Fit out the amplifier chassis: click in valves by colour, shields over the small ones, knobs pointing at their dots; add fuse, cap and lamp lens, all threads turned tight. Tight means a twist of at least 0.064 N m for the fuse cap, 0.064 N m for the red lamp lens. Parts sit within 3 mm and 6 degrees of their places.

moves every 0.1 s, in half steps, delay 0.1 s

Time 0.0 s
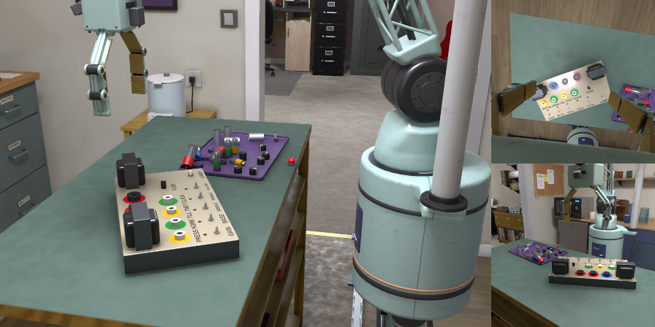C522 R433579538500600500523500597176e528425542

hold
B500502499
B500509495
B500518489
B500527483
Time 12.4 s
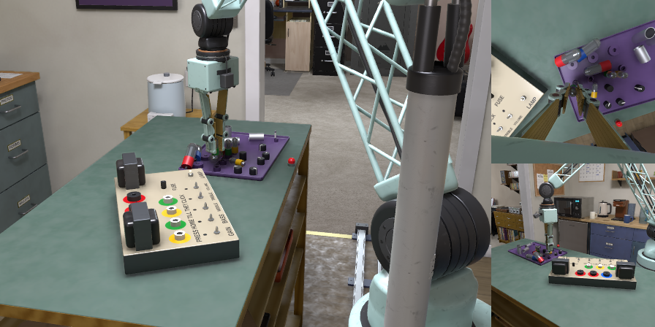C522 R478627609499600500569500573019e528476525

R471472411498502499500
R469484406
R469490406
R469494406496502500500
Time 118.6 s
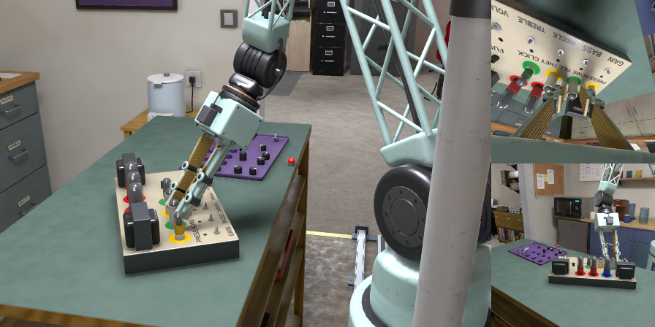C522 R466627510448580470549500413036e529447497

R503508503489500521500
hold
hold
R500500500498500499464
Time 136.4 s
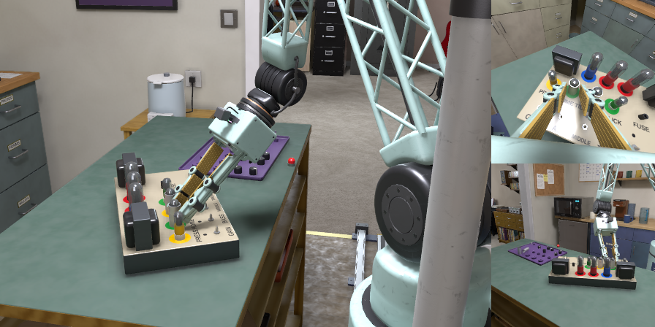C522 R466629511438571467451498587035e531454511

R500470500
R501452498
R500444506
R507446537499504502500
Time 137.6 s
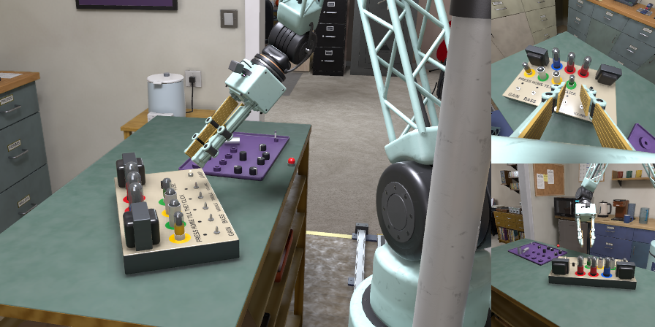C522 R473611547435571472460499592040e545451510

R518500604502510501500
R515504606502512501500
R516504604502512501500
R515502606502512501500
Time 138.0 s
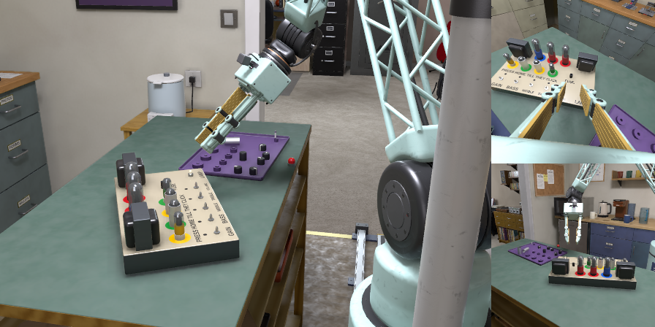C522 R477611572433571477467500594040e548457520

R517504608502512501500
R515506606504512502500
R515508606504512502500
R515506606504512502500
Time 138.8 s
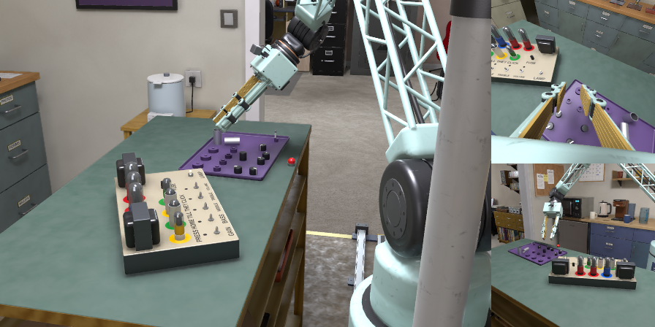C522 R485613618431571485480501598040e554474541

R515514606504512502500
R515518606504512502500
R514520603504512502500
R516524604504514502500
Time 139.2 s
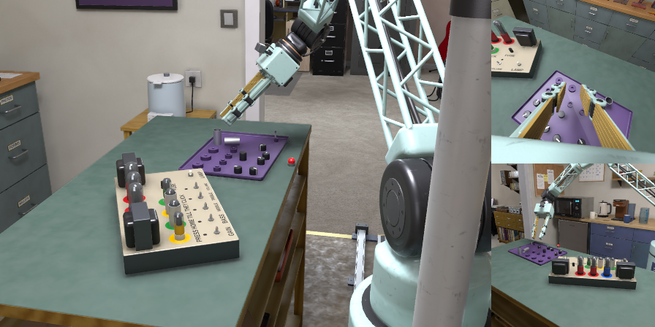C522 R489616641431571489486501599040e557486552

R515530601504514502500
R514542592503512503500
R512556578503512503500
R505558552504512502500
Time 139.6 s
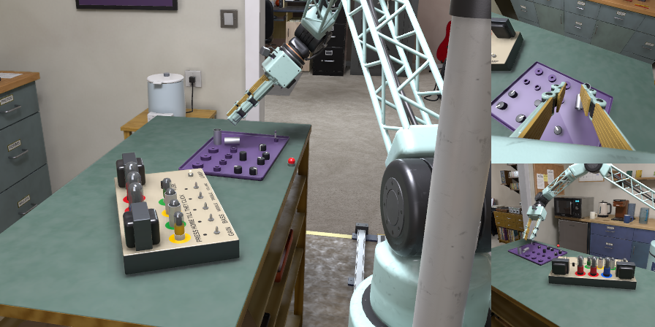C522 R493623662430571493492502600040e559502564

R501550524
R500538506506506502500
R501528503
R500512500
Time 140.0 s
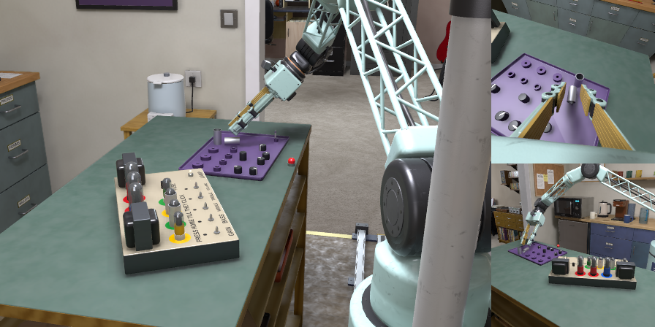C522 R494633667429570497496501600040e560511569

hold
hold
hold
hold
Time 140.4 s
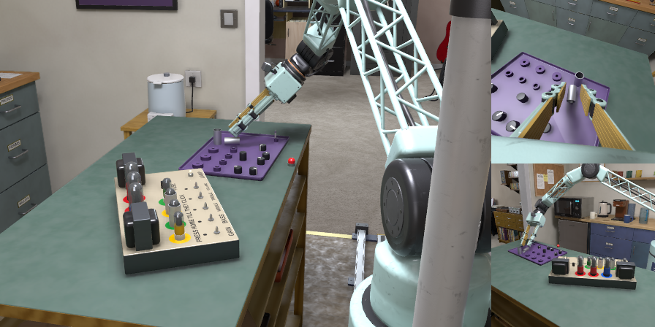C522 R494634667429570498497500600040e560511569

R500510500
R501518498
R500528500
R500530500
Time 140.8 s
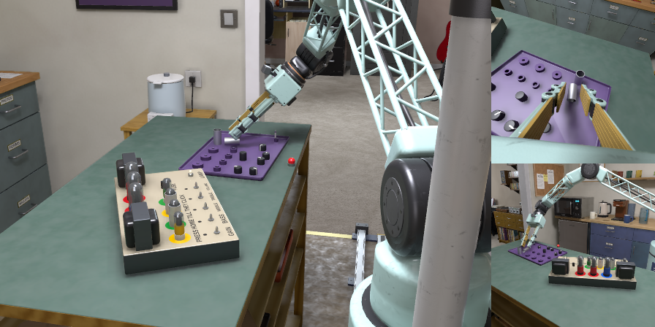C522 R494636667429571498497500600040e560511569

R500526500
R500514500
R502504501
hold
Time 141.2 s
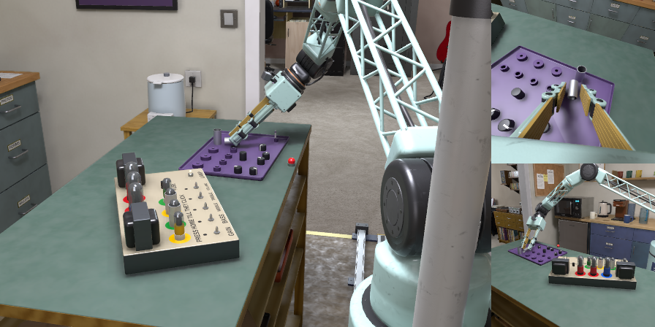C522 R494641667429570498497500600040e560514571

R500500500500500500460
hold
hold
hold
hold
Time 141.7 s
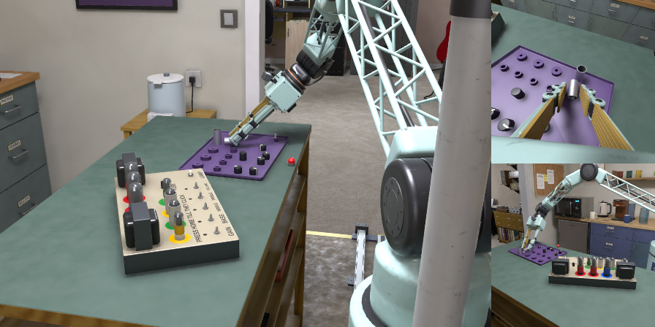C522 R494641667429570498497500600031e560514571

hold
hold
hold
R500486500499502497500
R500470500498504495500
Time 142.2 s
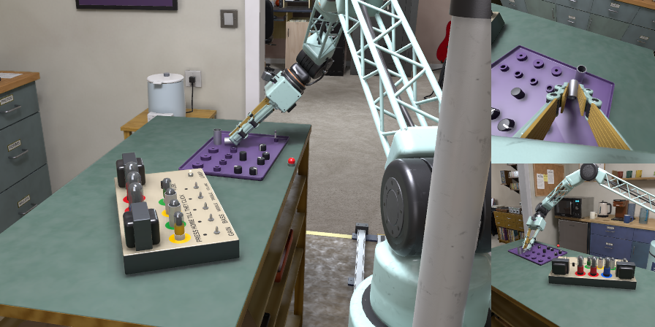C522 R494641667429570498497500600025e560514571

R501452498494506489500
R498442495489510485500
R493426484485514479500
R490418470482518475500
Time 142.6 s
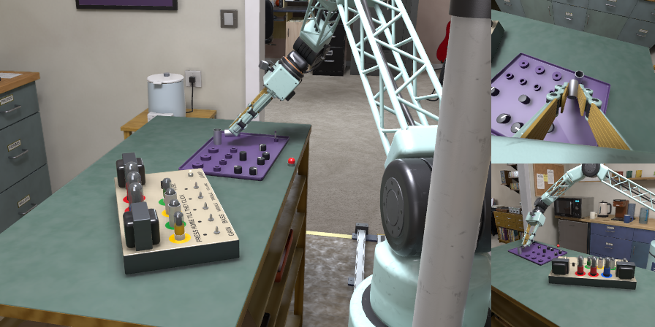C522 R494631666433575499503505600025e558507567

R485424451481518473500
R479436435481518473500
R475452423481518473500
R474462416479516472500
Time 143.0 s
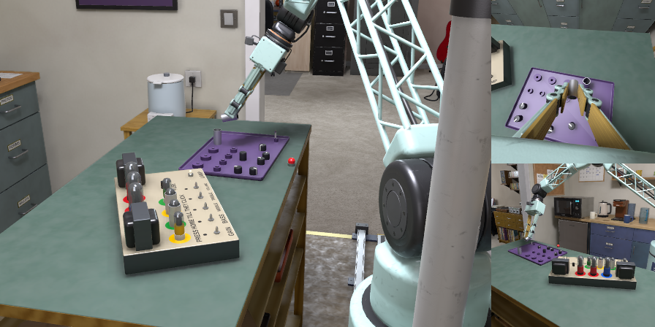C522 R491615657447585497520516597025e550490555

R471472411478516474500
R470478410476516473500
R470482408478516474500
R470486408478516474500
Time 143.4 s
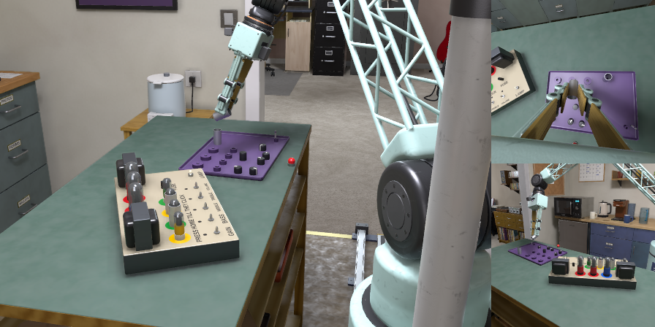C522 R484608638463592491537523590025e541478542

R471488406478518474500
R470490408476518473500
R471492406476518473500
R471496406476518473500
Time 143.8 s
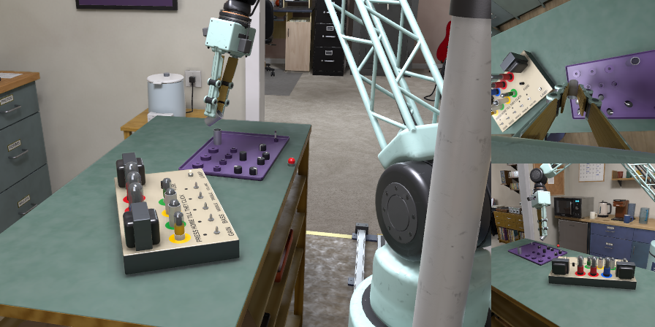C522 R478605618479596482554527580025e531472533

R469496406478516474500
R468496407478516474500
R469496406476518473500
R471498406476520475500
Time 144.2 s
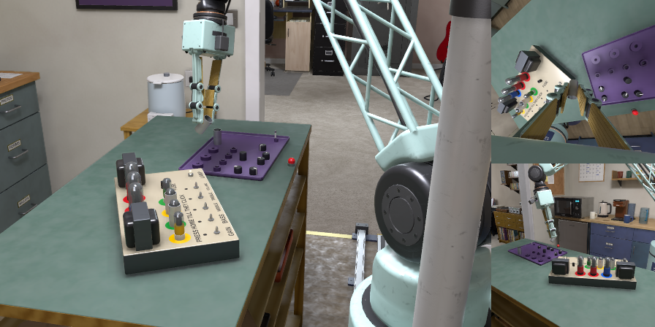C522 R471604598494595471570525567025e522470527

R471500406477518476500
R472502404477518476500
R469504406476520475500
R469504406476520475500
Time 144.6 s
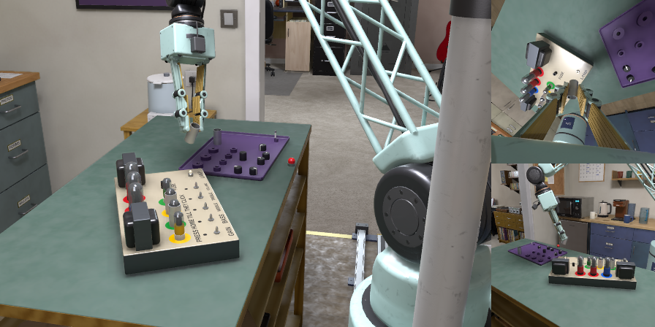C522 R466604580504591459581520554025e512471524

R471506406477518476500
R471508406477518476500
R470512410477520476500
R473516418479518478500
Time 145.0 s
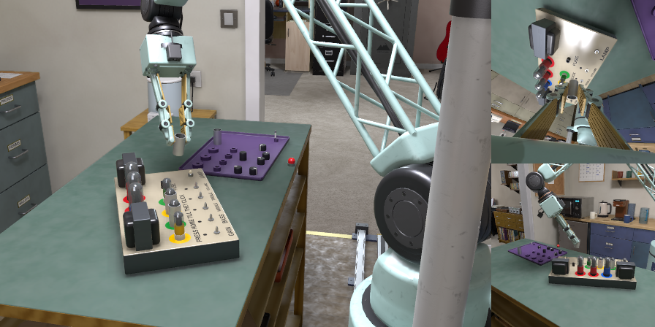C522 R458605557515582444592509538025e503474522

R479520435481514484500
R487522458486512488500
R494522478
R497520490
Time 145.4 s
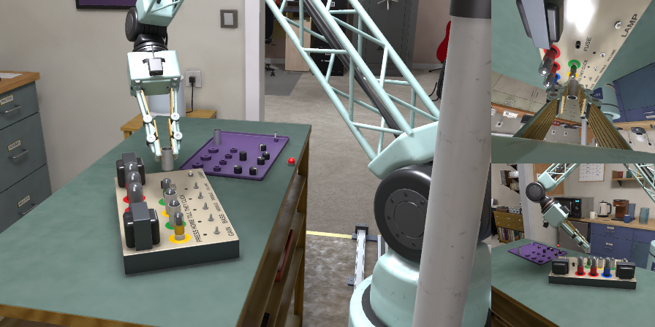C522 R453608544519572433596500527025e496480523

R499512497
hold
hold
hold
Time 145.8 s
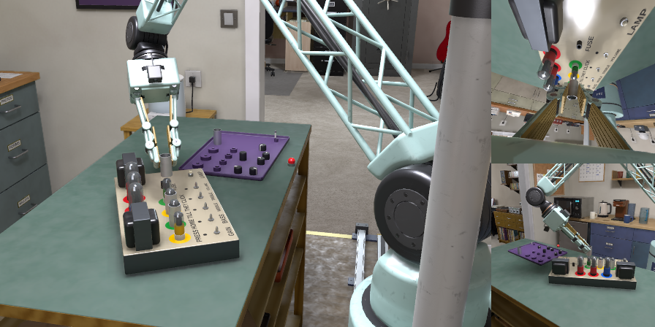C522 R453611542518571432597500526025e495481524

hold
R500510500
R500522500
R500530500
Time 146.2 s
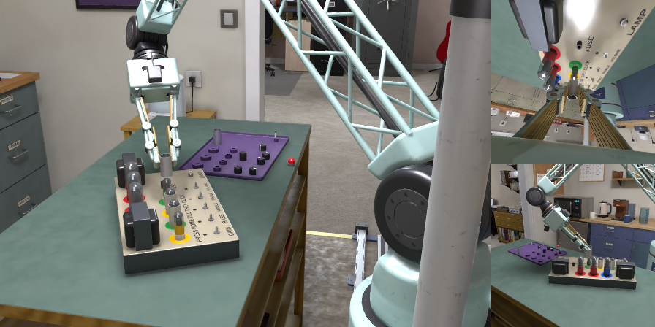C522 R453612542518571432597500526025e495481524

R500534500
R500536500
R500536500
R500532500
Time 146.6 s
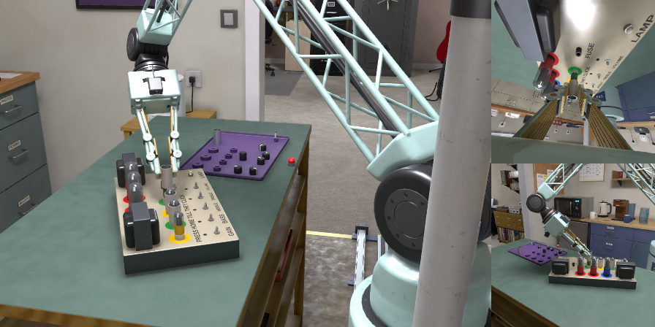C522 R453619542518571432597500526025e493485527

R500526500
R500520500
R500518500
R500514500
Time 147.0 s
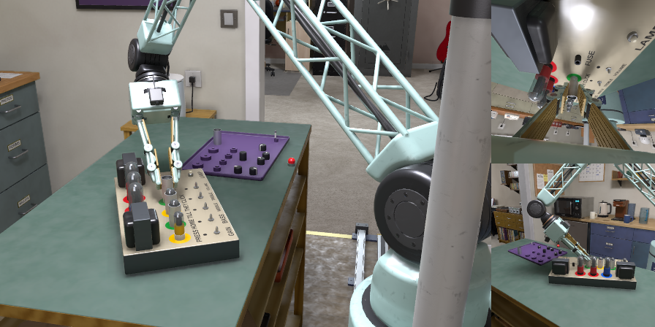C522 R453625542518571432597500526025e492488529

R500510500
R500510500
R500510500
R500514500
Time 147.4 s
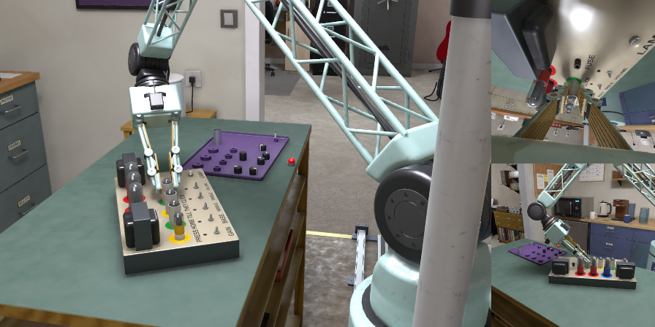C522 R453628542518571432597500526025e491489530

R500518500
R500518500503500499500
hold
hold
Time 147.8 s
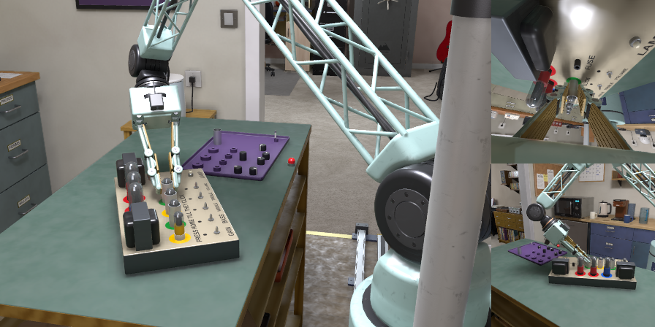C522 R453628543518570431597500526025e491491531

R500522500
R500526500
hold
hold
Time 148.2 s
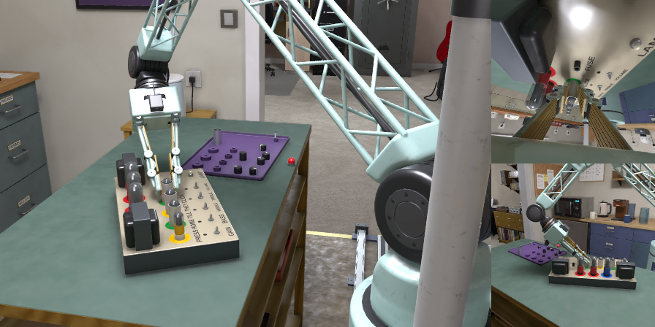C522 R453629543519570431597499526026e490492531

hold
R501508498
R501502498504500502510
R501500498504500502507
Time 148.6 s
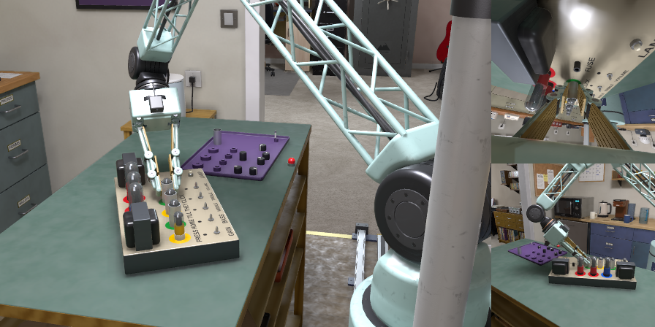C522 R453629543519570431597499526025e490491531

hold
hold
hold
hold
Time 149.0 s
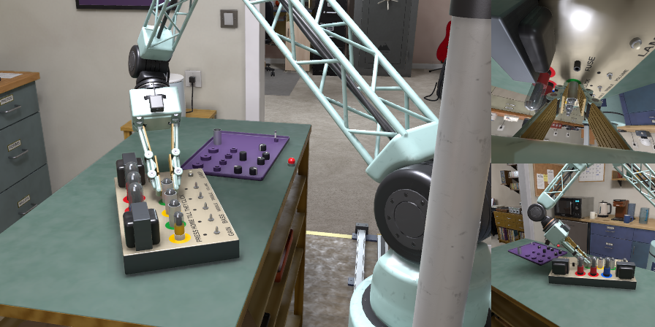C522 R453629542518571432597500525026e491490530

R500500500502500501500
R501494498514500503500
R502486494527500507500
R501480492535500510500
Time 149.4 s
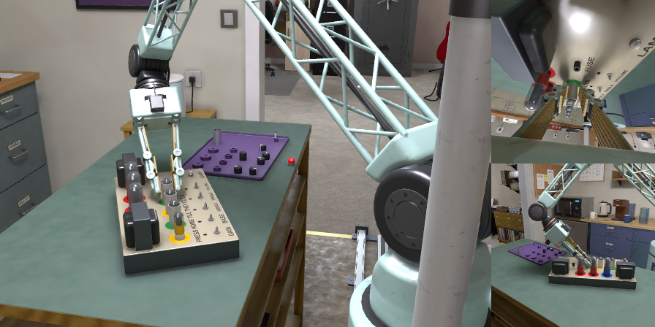C522 R453629542518574435597500525032e492487528

R500482494535500510500
R501484492535498510500
R501482492535498510500
R503482493535500510500
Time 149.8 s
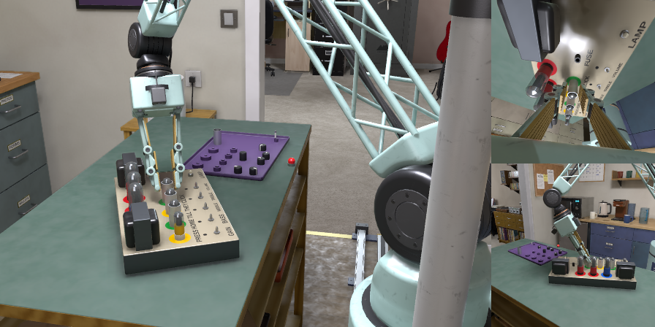C522 R454625540512588455597500526032e498470512

R502482494536500508500
R501482492534500507500
R501484492533500509500
R503484493533500509500
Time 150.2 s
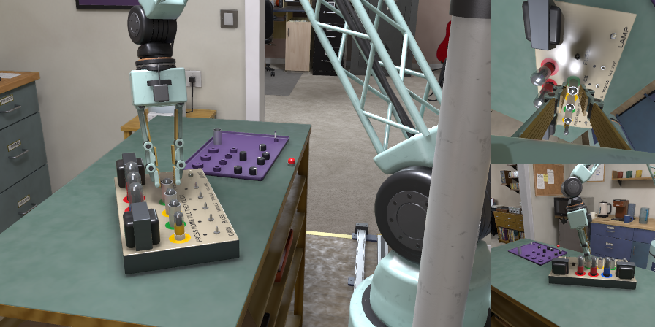C522 R454622539506598479597500525032e505455496

R502482494531500508500
R500488496520500504500
R501496498508500501500
hold
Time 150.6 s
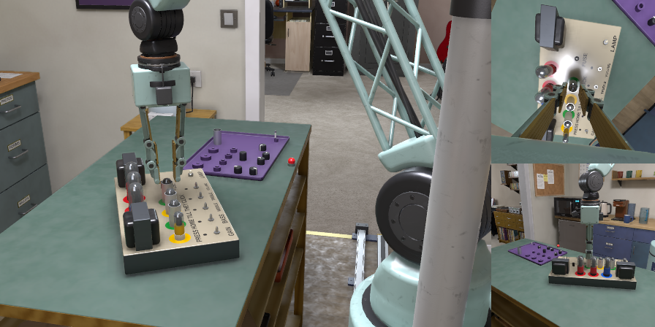C522 R454618537500600500597500525032e511447482

hold
R499500502498500499489
hold
R500500500
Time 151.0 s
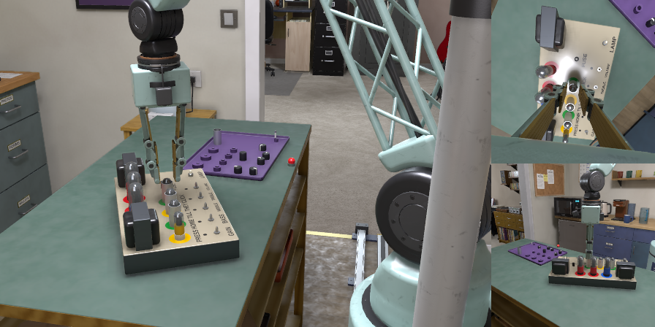C522 R454619538500600500597500525032e511447482

hold
hold
R500506500
R500512500
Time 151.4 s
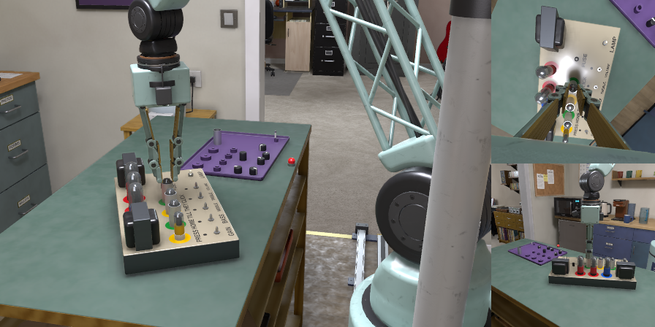C522 R454619538500600500597500525021e511447482

R500516500
R500514500
R500518500
R500524500
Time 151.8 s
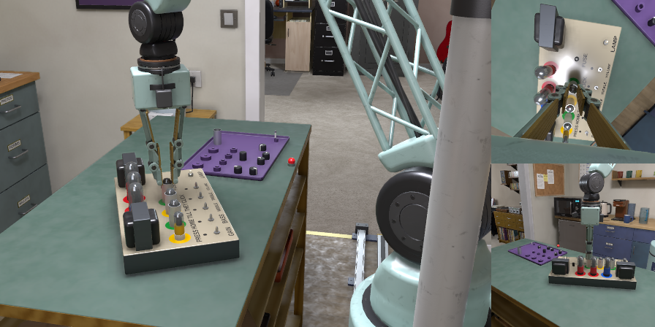C522 R454620538500600500597500525021e510447483

R501530498
R501534498
R501534498
hold
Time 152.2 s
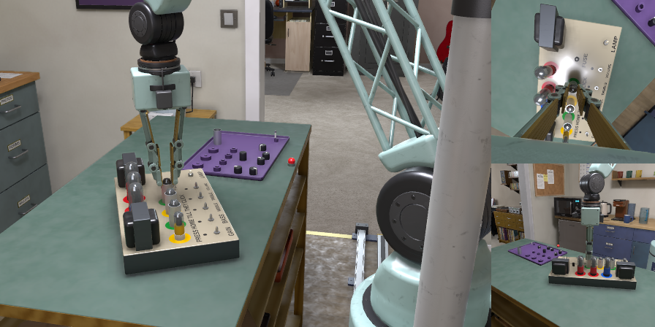C522 R454620538500600500597500525022e510448483

hold
R500518500
R500504500500500500507
R501496498
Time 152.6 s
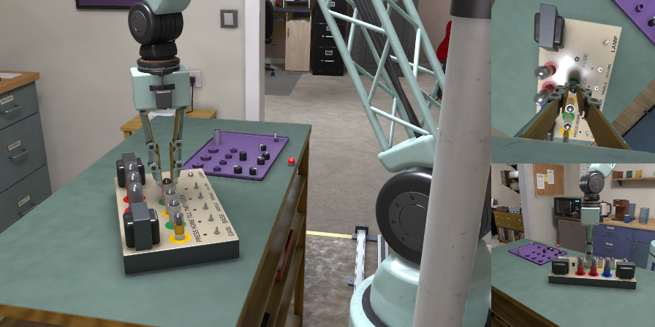C522 R454620538500600500597500525021e510448483

R501490498
R500490500
hold
R499500502
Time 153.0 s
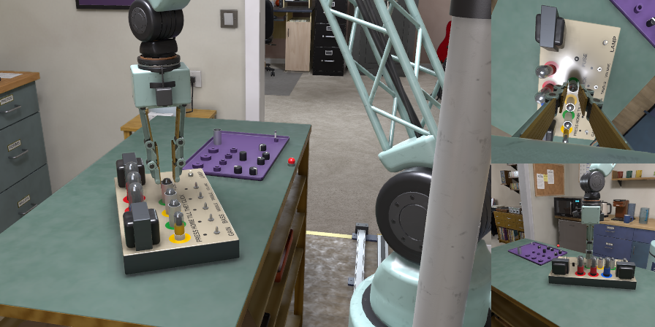C522 R454619537500600500597500525029e511447482

hold
hold
hold
R501486503500498500500
R501474507500496500500
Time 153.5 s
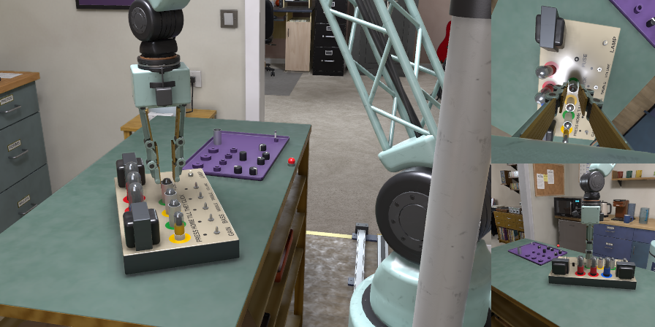C522 R454619538500600500597500525029e511447482

R505468526500494500500
R508474551500490500500
R512480578498486499500
R516486595498484499511
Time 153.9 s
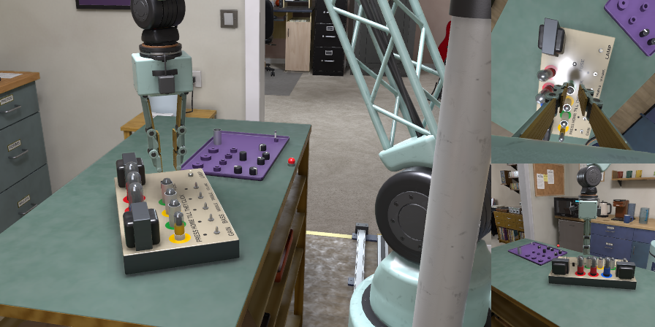C522 R455613543500600500595500530029e514446483

R518492604500484500500
R520494605503484499500
R517498606504482500500
R515500606504482500500
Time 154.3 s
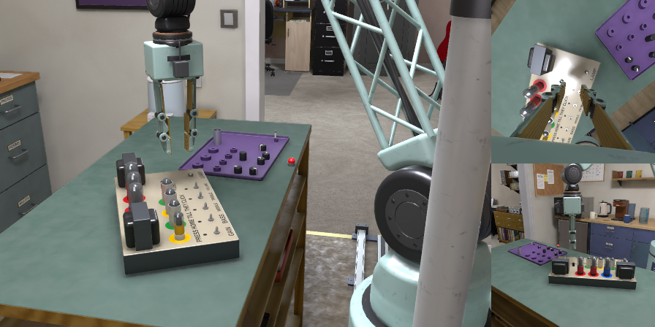C522 R459610565500600498591501542040e516451495

R517500606504482500500
R517502606504482500500
R517504606504484500500
R517504606504484500500
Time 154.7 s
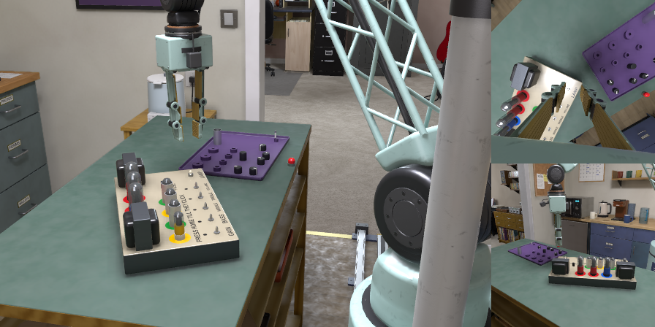C522 R463610588500600498584501554040e516458508

R517504606504482500500
R515506606504482500500
R515508606504482500500
R517508606504484500500
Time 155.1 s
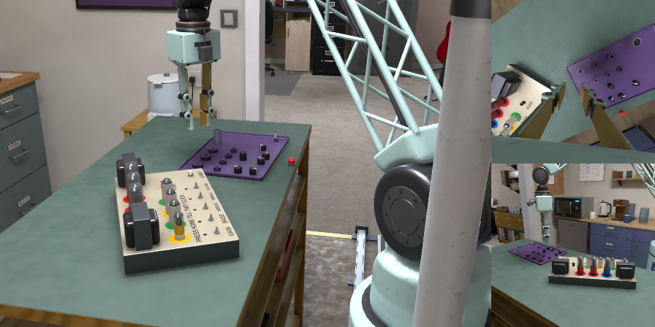C522 R467610609500600498577501564040e517468523

R517510606504484500500
R516512604504482502500
R516514604504482502500
R517516606506482500500
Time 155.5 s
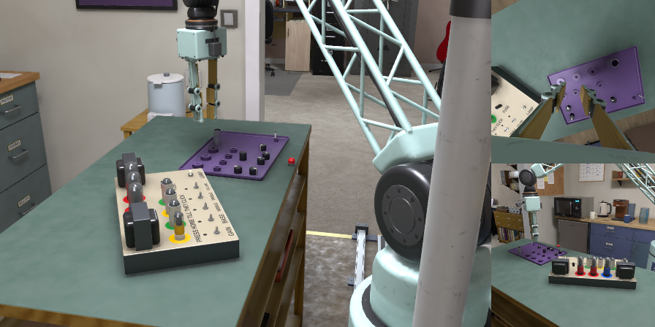C522 R471612634500600498567502574040e517481538

R515522606506484500500
R514526603504484500500
R515538597504484500500
R511550584504484502500
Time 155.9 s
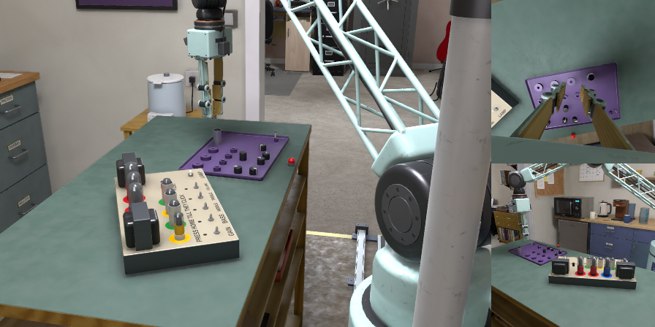C522 R476615657500600498556501583040e518500553

R507552557504486502500
R503550529506490500500
R498536510
R497524501
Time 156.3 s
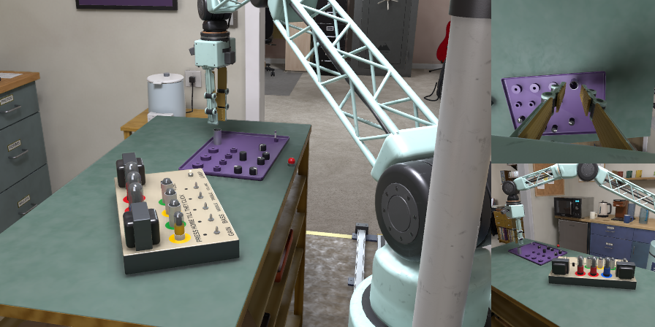C522 R478626670500600498547502588040e518517563

R498512499
R498504499
hold
R498500499500500500500
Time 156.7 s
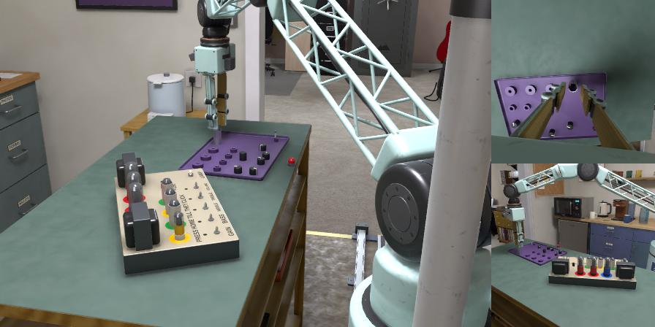C522 R478629670500600500547500588040e518516563

hold
R500500500
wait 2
R500510500
R500522500
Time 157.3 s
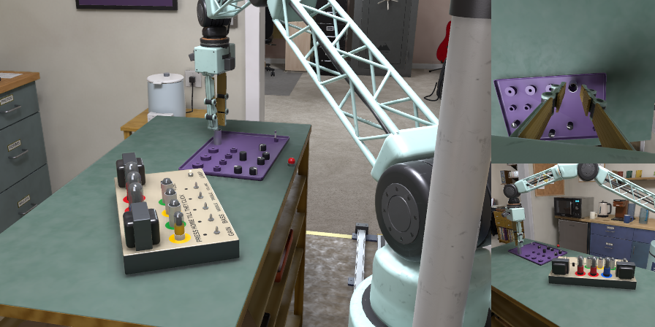C522 R478629670500600500547500588040e518516563

R500532500
R501534498
R500528500
R500518500
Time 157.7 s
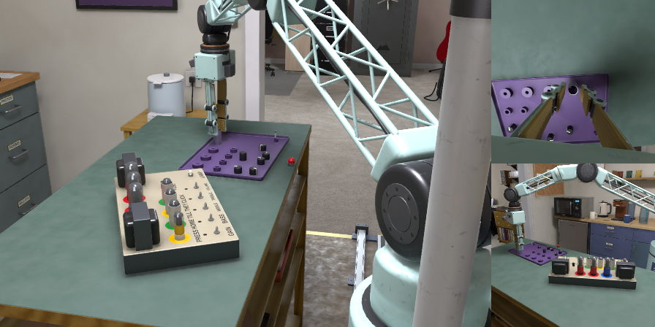C522 R478634670500600500547500588040e517518564

hold
hold
hold
R500500500500500500460
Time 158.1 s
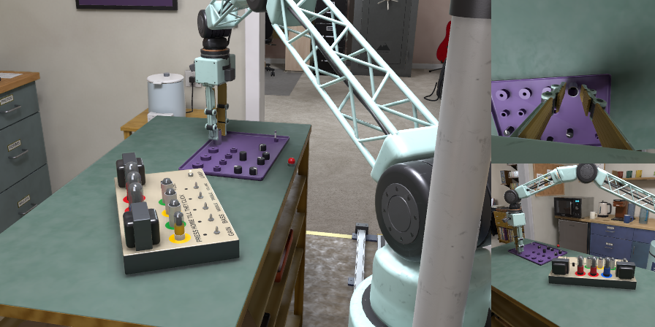C522 R478638670500600500547500588040e517519564

hold
hold
hold
hold
hold
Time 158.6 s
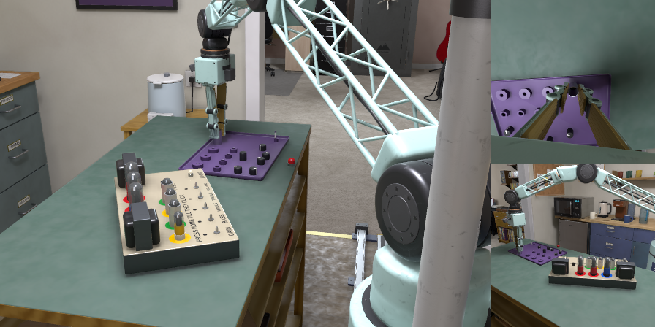C522 R478638670500600500547500588025e517519564

hold
hold
R500484500
R500468500
R499446497500498500500
